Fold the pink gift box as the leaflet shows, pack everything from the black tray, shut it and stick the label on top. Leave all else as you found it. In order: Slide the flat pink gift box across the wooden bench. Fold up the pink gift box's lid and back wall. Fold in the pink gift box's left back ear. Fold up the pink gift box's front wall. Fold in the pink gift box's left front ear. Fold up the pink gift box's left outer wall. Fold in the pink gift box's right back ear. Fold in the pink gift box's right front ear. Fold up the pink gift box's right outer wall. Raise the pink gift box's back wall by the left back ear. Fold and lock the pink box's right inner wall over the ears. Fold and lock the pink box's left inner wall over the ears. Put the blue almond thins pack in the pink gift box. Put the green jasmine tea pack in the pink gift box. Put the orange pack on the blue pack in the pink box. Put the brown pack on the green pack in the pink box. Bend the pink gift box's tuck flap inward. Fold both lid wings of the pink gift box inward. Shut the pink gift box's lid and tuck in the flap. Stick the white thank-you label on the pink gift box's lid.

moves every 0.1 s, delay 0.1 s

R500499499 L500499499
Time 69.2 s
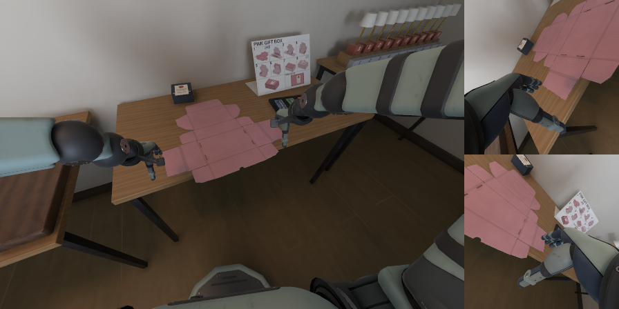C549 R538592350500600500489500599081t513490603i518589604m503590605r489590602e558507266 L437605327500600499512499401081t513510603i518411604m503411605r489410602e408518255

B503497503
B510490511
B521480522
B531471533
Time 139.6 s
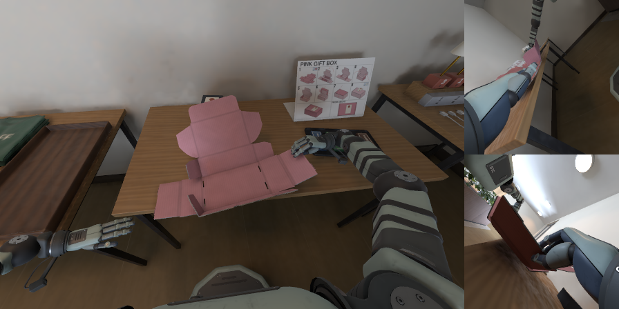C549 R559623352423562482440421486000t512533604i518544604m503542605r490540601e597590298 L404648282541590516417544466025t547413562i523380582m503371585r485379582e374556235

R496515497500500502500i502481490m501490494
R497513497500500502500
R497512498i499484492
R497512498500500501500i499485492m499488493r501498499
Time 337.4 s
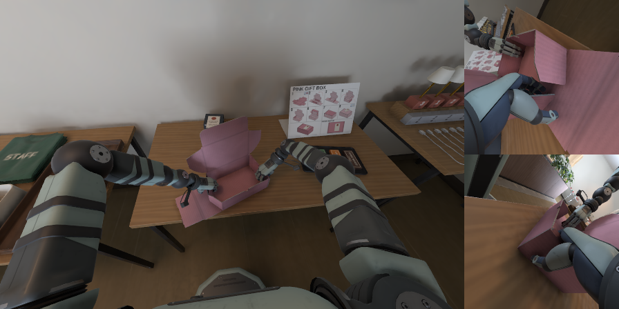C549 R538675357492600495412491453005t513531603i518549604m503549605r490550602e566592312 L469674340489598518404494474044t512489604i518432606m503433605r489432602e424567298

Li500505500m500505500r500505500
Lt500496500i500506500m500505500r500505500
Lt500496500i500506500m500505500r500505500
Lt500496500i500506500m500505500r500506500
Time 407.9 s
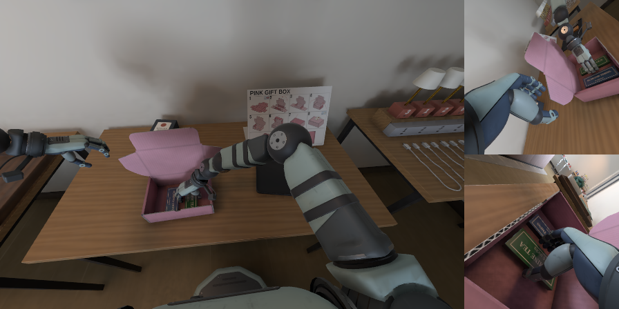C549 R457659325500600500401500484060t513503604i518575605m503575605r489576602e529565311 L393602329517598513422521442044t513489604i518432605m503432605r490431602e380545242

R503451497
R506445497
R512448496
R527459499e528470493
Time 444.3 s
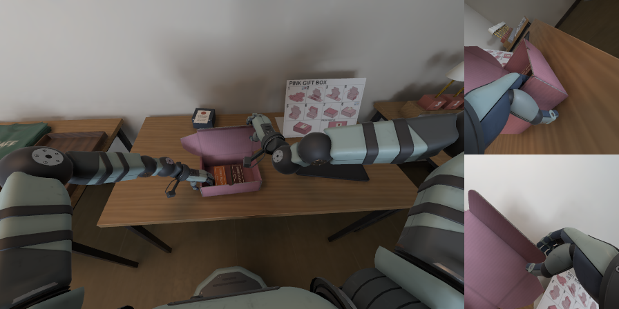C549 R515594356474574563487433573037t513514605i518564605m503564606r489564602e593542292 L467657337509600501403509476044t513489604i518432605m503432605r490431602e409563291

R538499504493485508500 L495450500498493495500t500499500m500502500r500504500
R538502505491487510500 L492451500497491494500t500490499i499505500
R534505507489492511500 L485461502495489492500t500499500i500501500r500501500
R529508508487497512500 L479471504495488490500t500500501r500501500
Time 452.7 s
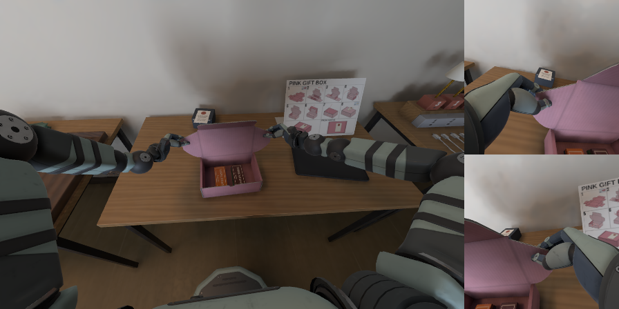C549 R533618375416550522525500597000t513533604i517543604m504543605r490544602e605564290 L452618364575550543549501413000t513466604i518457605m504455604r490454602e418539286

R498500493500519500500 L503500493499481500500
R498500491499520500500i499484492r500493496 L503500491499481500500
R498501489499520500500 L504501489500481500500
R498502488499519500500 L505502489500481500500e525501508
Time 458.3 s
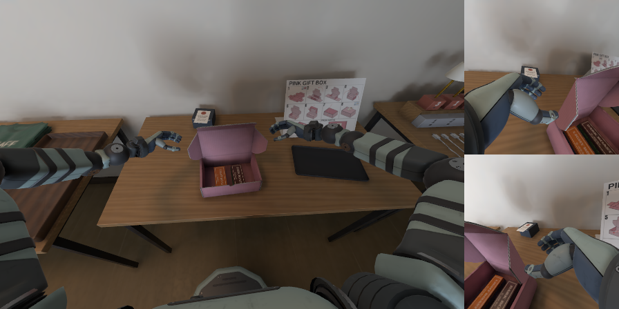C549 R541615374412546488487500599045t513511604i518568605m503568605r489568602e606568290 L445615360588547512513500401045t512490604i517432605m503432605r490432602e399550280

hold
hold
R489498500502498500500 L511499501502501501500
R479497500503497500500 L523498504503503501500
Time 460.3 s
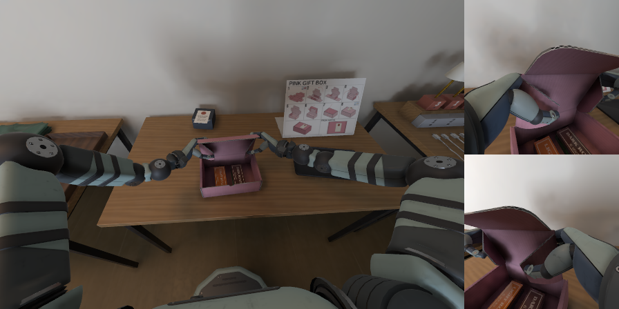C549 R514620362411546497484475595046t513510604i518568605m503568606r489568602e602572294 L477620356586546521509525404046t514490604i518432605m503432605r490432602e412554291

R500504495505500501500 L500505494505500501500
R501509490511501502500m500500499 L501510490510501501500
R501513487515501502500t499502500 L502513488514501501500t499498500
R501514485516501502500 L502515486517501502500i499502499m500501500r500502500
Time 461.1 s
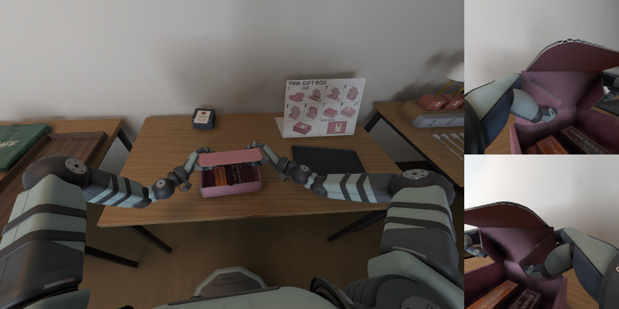C549 R516628354410541513487444582046t513510604i518568605m503569605r490569602e602583294 L478628349585541534506556418038t513484604i518434605m503433605r490434603e410572293

R500513487515500503500 L500516485515499501500t500499500i500504500e494542493
R500511488513500502500 L500513487513499501500t501501500r499501499e497536493
R500506492508500501500t501503500 L500509491508500501500t501502500i499502500m500503500e497522494
L499504496t501502500m500502500r500501500e498508497
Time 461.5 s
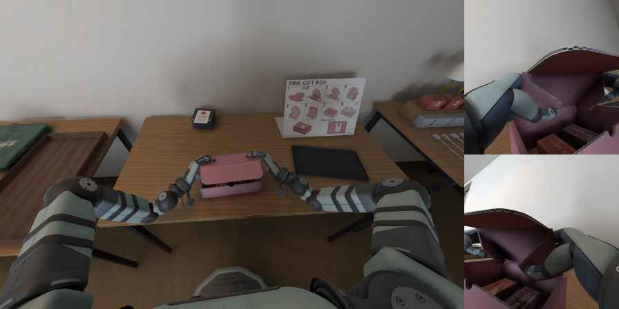C549 R516633349409535521488428568046t511510604i518568605m503568606r489569602e599593294 L479633345584535542505572431037t512484604i518435605m503434605r490433602e407588291

Li500501500
Rt502503500 Lt501501500r500501500
hold
R501499499t502501500i500501500m500502499r500501500 Lt501498500i499503500m500504499
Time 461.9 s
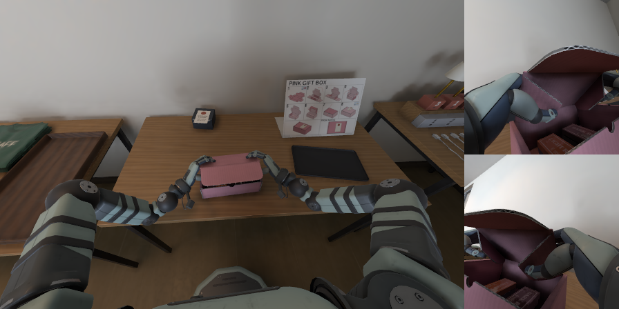C549 R516633349409534521488427568045t511510604i518568605m503568606r489569602e599594294 L479633344584534542504573432040t512486604i518434605m504433606r490432602e407590290

R510499500t503501500 L499500499t502487498i499509498m500507498r500503499
R522498502t503500501m500501500 L500498499500499500500t503475494i499516497m500511498r500505499e496502497
R535497504i500501500 L500497498t504469490i499521495m500513497r500507499e494502496
R544495503t500501500i500498500m500499500r500498500 L499497498t502478492m500511497r500504500e494502496
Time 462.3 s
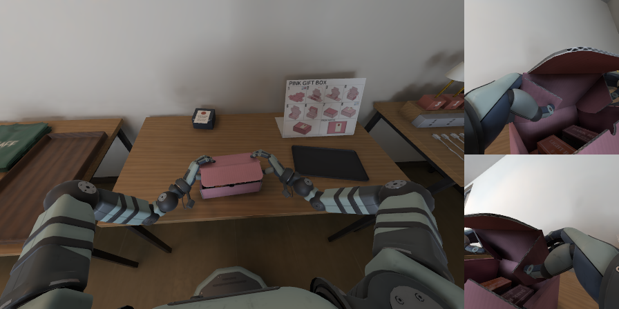C549 R522633350408534521488427568047t514509605i518569605m503570605r489570602e601593293 L479632345584534543505573432019t514472602i517441604m504439604r490436601e406590290

R544488498501502501500t499499499i500495500m500495500r500495500 L499496499t501485494i500519494m500514496r500504500e494500496
R539478491501504502500 L499496499r500503500e495501496
R523466481502506504500i500495500m500495500r500495500e525483469 L499496498501499500500t500493498i500514496m500510498e496502497
R510458473502508504500i500495500m500495500r500495500 L499495498t500491497r500502500e496502497
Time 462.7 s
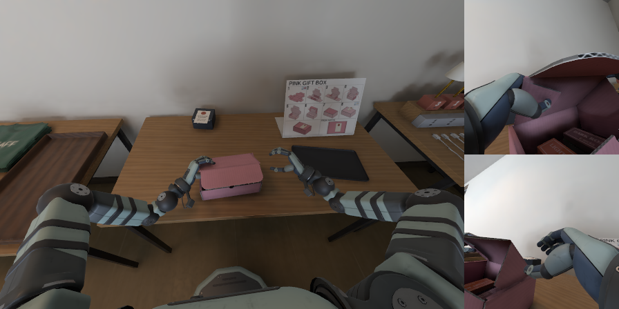C549 R540627348409532525493427568043t513509604i518565605m503565605r489565602e609589284 L479631344583534543505573432006t515466601i518449604m503447603r490441601e404591288

R500454470503508504500i500495500m500495500r500494500 L499495498t500486494i498514494m501509496r500503500e494500496
R495456470504507502500i500495500m500495500r500494500 L499494499t500491497i499509496m501506497r500502500e495501496
R483465476506503496500i500495500m500495500r500494500 L499496500t499488496i499512496m500508497e495501496
R472477484508498490500i500495500m500495500r500494500 L499497500501499500500i500513496r500502500e497503497
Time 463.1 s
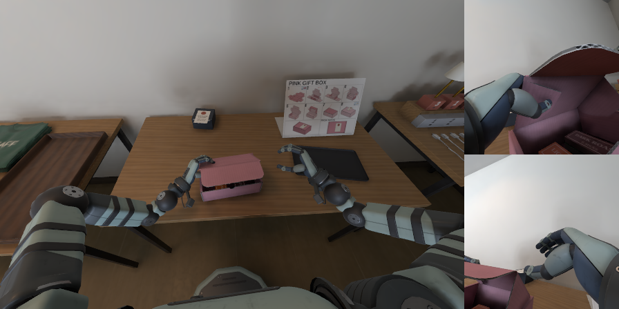C549 R539608338411527536503423564037t513509604i518558605m504559605r489558602e619582269 L479629345583534544505574433006t515467602i517449604m504449604r490444601e401591287

R466486490510494487500i500495500m500495500r500494500 L499499499t499489496
R465493494509493486500i500495500m500495500r500494500 Lt499488496i500514495m501508497
R465495494509493486500i500495500m500495500r500494500
R465495494509493486500i500495500m500495500r500494500 Lt499485494i499515494m501509496r500502500
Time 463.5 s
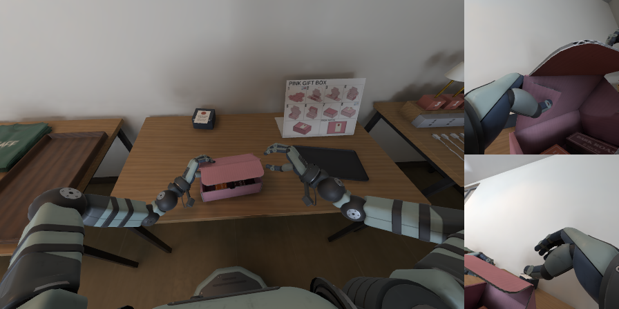C549 R525604334414539534483417553031t513509604i518552605m504553605r489551603e620580268 L479628345583534545506574433005t515468602i518450605m503450604r490445601e401592286

R465495494509493485500i500495500m500495500r500494500 Lt499482492i499516493
R464495494509493485500i500494500m500495500r500494499 Lt500479490i499518492m500510495r500503500
R463495494509494487500i500494500m500495500 Lt499480491i499517492
R463496493508496488500i500495500m500495500 L500499499t498487495i498513494m500508496
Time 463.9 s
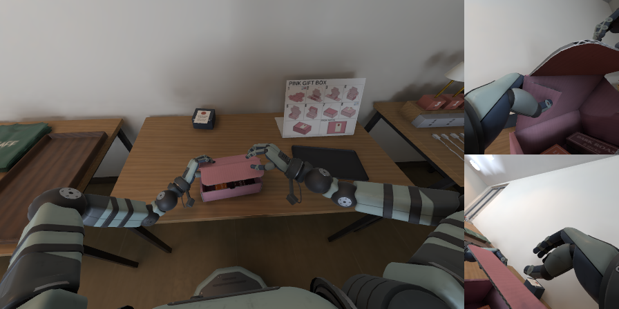C549 R511602331421552532461417539025t513509604i518546606m504547605r489543602e616576277 L479628345583534545506574433004t515467602i518450605m503450604r490448601e401592286

R465498493506500491500t500510500i500497499m500499499 Lr500501500
R468499494504503494500t501522497i499491496m500496498 Lt499484493i501516493m501509496r500502500
R470501495503505497500t500506500i500499500m500498500e479503527 Lt499485494i501515494
R470501494502506498500t499502501 Lt499484493i501516493r500502500
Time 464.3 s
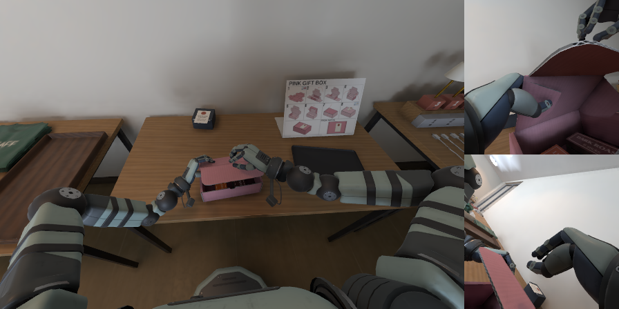C549 R497602330427558536451419533004t513522603i517536603m504542604r489542602e608572288 L479628345583534545506574433005t514468603i516450605m503450604r490449601e401591286

R470502494502507499500t499501501 Lt499481491i500518492m501510495r500503499
R470501494503507499500t500507500 Lt499478489i498519491m501511494
R473501494502507499500t500508500 Li496518491m500511494r500503499
R477501494502506499500t500507500 Lt498479491i497517493
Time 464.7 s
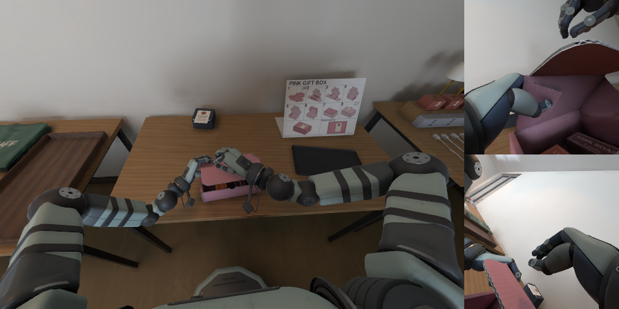C549 R485603328433559545452419534004t513525604i517540605m504542605r489542602e597575299 L479628345583534545506574433004t515468603i519451605m504451604r489450601e401591285

R486500496t500506500 Lt497486495i497514495m500509496r501502500
Rt500506500 Lt498482493i495515494m501510496
Rt500505500 Lt499478490i497517492m501510495r501503499
Rt500505500 Lt500475487i498519490m500511494r500504498
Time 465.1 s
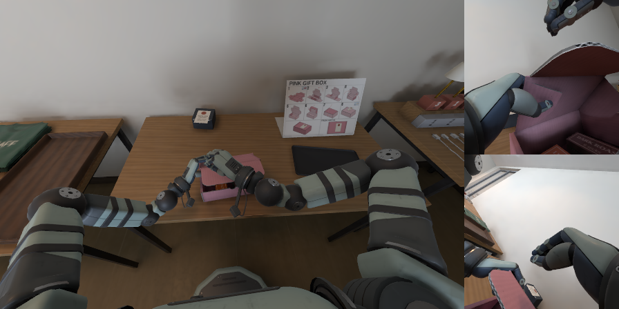C549 R480603327435559549453419535000t513531605i518541605m504542605r489542602e589579305 L479628345583534545506574433005t514469603i518452605m504451605r490451602e401591286

Rt501507498i500497499m500498499
Rt501511496i499494498m500497499 Lt500474487i499520490m501513493
Rt500504498i500498499m500499499
R501500499
Ri500497499
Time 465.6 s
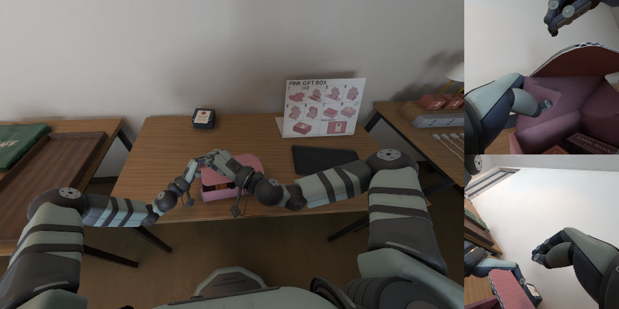C549 R480603327435558548453419535000t512534604i517542605m503540605r489542602e589579305 L479628345583534545506574433004t514468603i517452605m506452604r490451601e401591286

Rt501504499
hold
hold
R501508495500499500500
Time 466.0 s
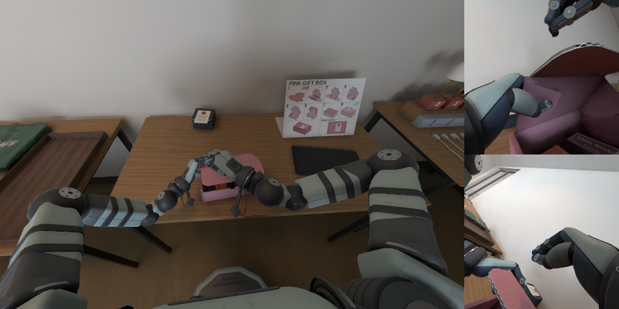C549 R480603327435558548453419535000t512534604i518542605m503541604r489542602e589579305 L479628345583534545506574433004t514468603i517452605m506452604r490451601e401591286

R502517491500498500500
R502522488500497500500
R502524488500497500500
R502526490500497500500
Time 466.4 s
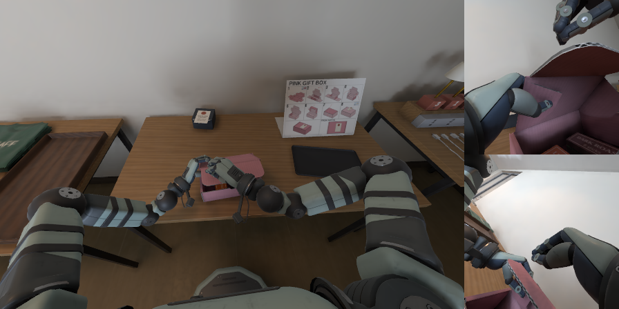C549 R481610323434559546452419534000t512534604i518542605m503541604r489542602e589584304 L479628345583534545506574433004t514468603i517452605m506452604r490451601e401591286

R501528494
R500528498
R499527502
R498526508m500499500
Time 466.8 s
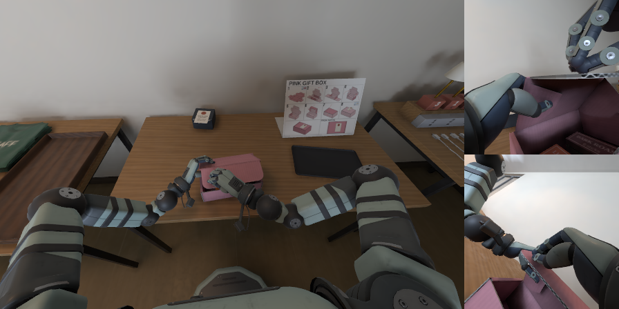C549 R481622322432559545451419533000t512535604i518542605m503541605r489542602e588592304 L479628345583534545506574433004t513469604i517453605m506452604r490451601e401591286

R497524514e494511500
R496521518
R497516517500500500500t501503499i500498499r500501501 L501497497
R498512511r500502501 L501499495501499500500t505471486i500517491
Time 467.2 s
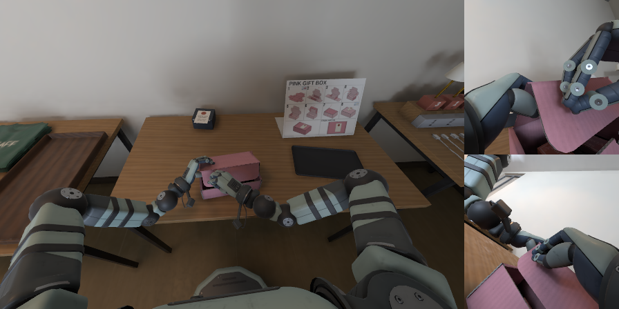C549 R480631327432559545451419532000t512535604i518542605m503541605r490540600e585597304 L479629345582534545506574433004t511470604i516454604m506453604r489451601e401592285

R500510504 L502503493502497500500e499512496
R500509500 L503506491503496500500e499517494
R500508499i499497499 L503506490503496500500i499516492m498513493e500518494
R500507500 L503507490e500514495
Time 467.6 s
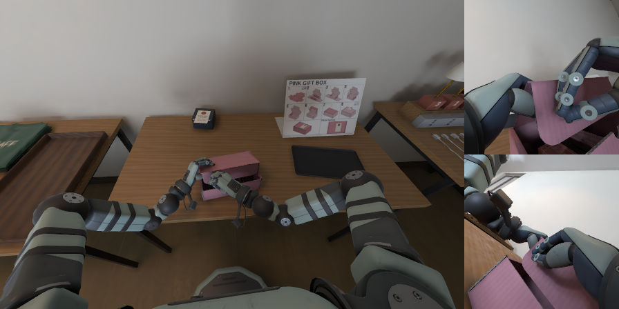C549 R480635328432558545451419532000t512535604i518542605m503541605r491538599e584599304 L479631344580533550508576436004t511470604i518454604m507453604r489450601e401596284

R500508500 L504507491e500512495
R500507500 L504508492t506472487m496515492e499510495
R500507499 L503508492e499509495
R501505498 L503509492e500509496
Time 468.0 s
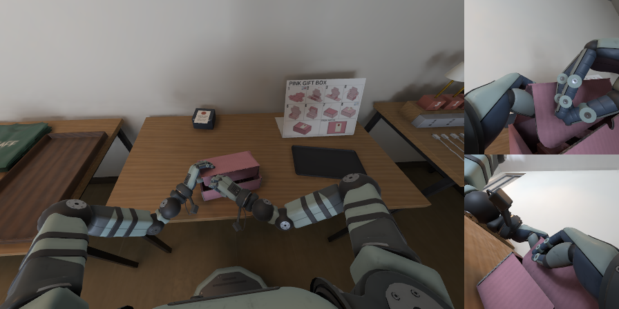C549 R480638326432558545451419532000t512534604i518542605m503541605r491537599e583601303 L479633343580532552509578438004t510470604i516454604m507452604r489449602e401600282

R501503497r499506503 L503509492t508472486i500517492r501507497
R501502496 L503510492
R502499495 L503510493e500508496
R507493493 L502509494t509471486i499515493r501507497
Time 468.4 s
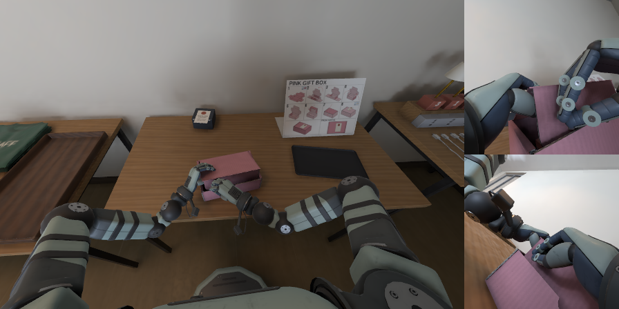C549 R481640324432559545451419533000t512534604i518542605m503541605r491537599e583603302 L479635341579531552510578438004t510470604i517455604m507452605r490447602e401603281

R514488492
R520483493500500499500 Lt510471486i498513494m497516491r500507497
R522480497499500498500 Lt510471485i496509495
R523474509497500495500 Lm498515491
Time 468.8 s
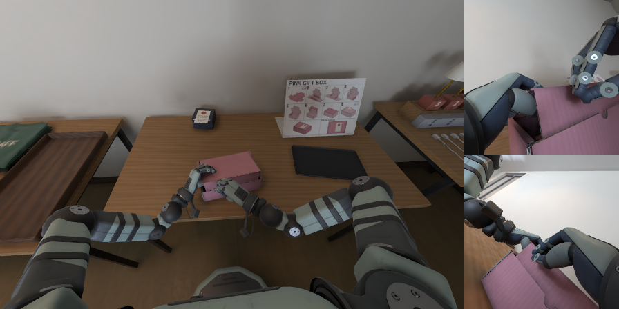C549 R487635322433559545451419533000t512534604i518542605m503541605r490542602e589600301 L480636341580531552510578438005t510470604i519455604m505450605r490447601e401605280

R523472520495499493500 Lt512471485i498512494m500514493r500506498
R520476526494499492500 L501504498i499514494m502513494
R516486525494500491500
R509498523495500491500 Lt513471485i501516492
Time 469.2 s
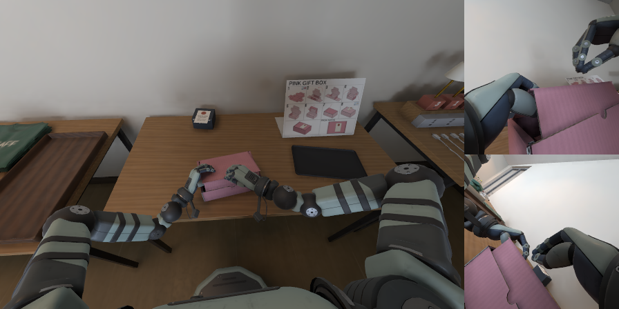C549 R496626330439568540443427538000t512534604i518542605m503541605r490542602e599582297 L480636341580531552510578439006t510470604i515454604m502449605r490447601e401605280

R503508520495500492500 Li502517491m501514493
R500513518495500493500 Li500515492m500515492
R499512515496500494500 Li498512494
R500507509 Li498511495m502514493
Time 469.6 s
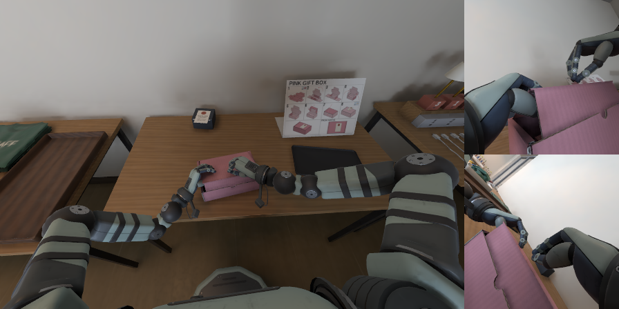C549 R498629338447577535436437543000t512534604i518542605m503541605r490542602e599574298 L480636341580531552510578439006t511470604i520456604m501448605r490447601e401605280

Li498510495m503513494
Li499512494m503514494
Lm502515492
Lt509477490i499509496m502512495r500505498
L502502499t503492498i500503499m500504499r500502499
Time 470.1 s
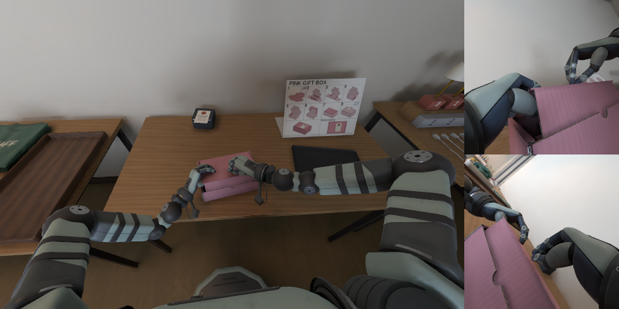C549 R498630340448579534434438543000t512534604i518542605m503541605r490542602e597573299 L480636341579531552510578438006t512470604i518455604m502448605r490446601e401605280

L501501500t500501500i501500500m499500500r500499500
L501500500m499499500
L501499501t501501500i500499500m500499500r500499500
L501497502m500499500r500499500
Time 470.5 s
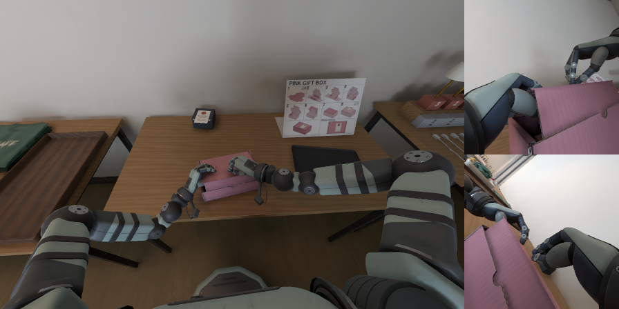C549 R498630340448579534435438543000t512534604i518542605m503541605r490542602e597573299 L480636341580532551509577437010t511472604i519453605m502447606r490445601e400604280

L498497502t501501500i500498500m500498500r500498500
L490497497499500500500t501505500i500494500m500494500r500494500
L479497492498499500500t502509499i499489500m500492499r500491501
L466495486497499501500t502508499m501494499
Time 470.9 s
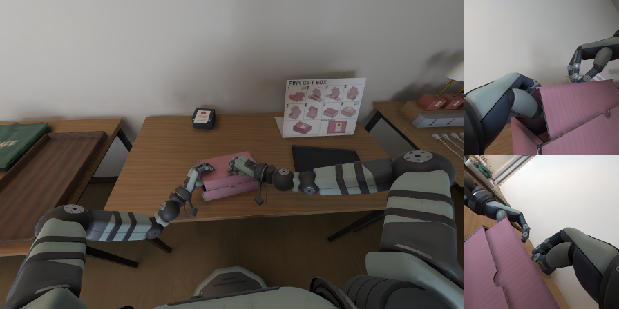C549 R498630340448579534435438543000t512535604i518542605m503541605r490542602e597573299 L477635340579533551509576436019t511477605i519449605m502443606r490440601e399603279

L458495483497499502500t502502500i499497501m501501500r499500500
L459494483500500505500t501501500i499498501m501500501r500499500
R500501499499500499500 L465492485503501508500i500498500m501500500
R502508501497497496500 L473490488506503512500t499500500r500499500
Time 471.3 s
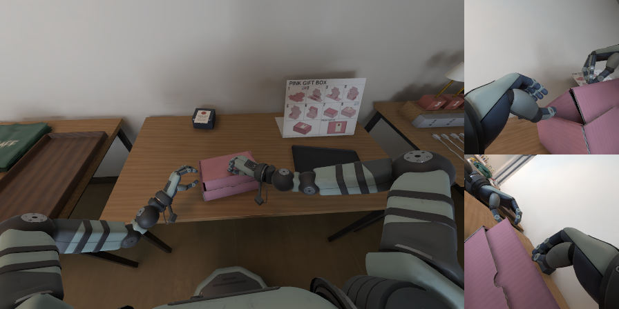C549 R498630340448579534434438544000t512535604i518542605m503541605r490542602e597573299 L461633334577538551506576435029t513482604i518442606m503440606r490436602e388595271

R503515502495495492500 L480489490508504514500i500498500
R502519501493496489500t500502499i500497499e491493506 L483489492510505515500r500502500
R500520499492498487500 L483489492510505515500r500502500e487482481
R500518498493499487500i500497499 L482489492510504515500r500503500
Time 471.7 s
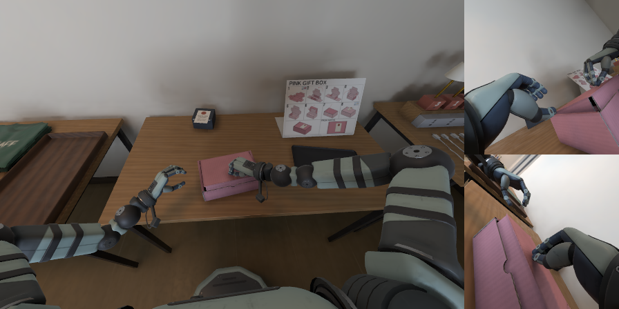C549 R499637340457587525426450544000t512535604i518543606m503541605r490542602e595571300 L452629331571546552487582445031t512482604i518439605m504439605r490436602e381586264

R500515498494500488500 L480489493509504515500
R500513498495500491500 L477490498509502515500
R499510499496500493500 L473491505508500515500
R500506499497500496500 L469496517505495511500
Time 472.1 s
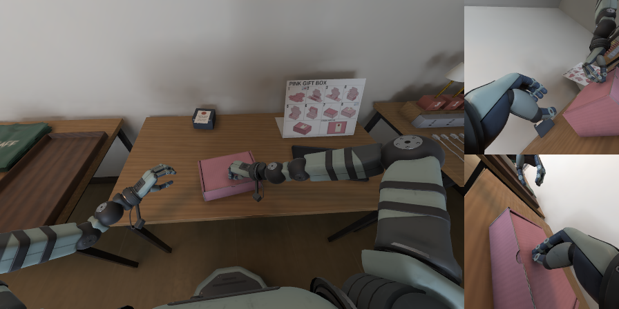C549 R499643340470594517419466548000t512536603i518543606m503541605r490542602e590567304 L443626329562554557467584457031t512482604i518439605m504439605r490439602e376579255

R500504499t502512495i499490496m500496498r500499499 L466501529501490507500
R500495500t504522488i498483492m501492496r500497499 L466504537499487503500
R502484499t505527484i497481490m501491495r500497499 L466504539499486502500
R510470498500500499500t504516491i498491495m500498497r500503500 L467504537499485501500
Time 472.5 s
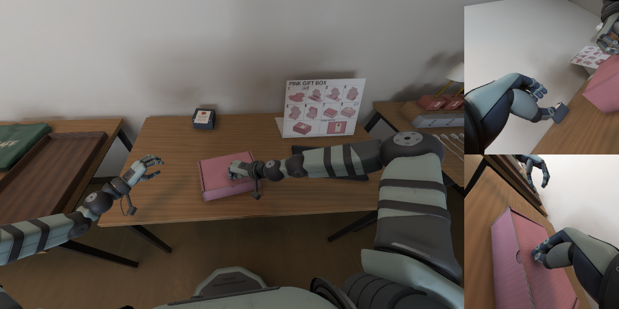C549 R499642340473595515418469548000t511539602i518541605m504541605r490541601e588564304 L428627342549558565466581453031t512482604i518439605m504439605r490439602e376577254

R521463495500499499500t502495500i500507500m499508501r499513501 L467504536499485501500
R533466493499499498500t502479503i500517501m500516502r500517501 L468504535499486501500
R543473493499499497500t501478504i501517501m499519502r500512501e534489467 L470504535499486501500
R548477493498498496500i500513500m500512499r500510500 L476503529499488501500
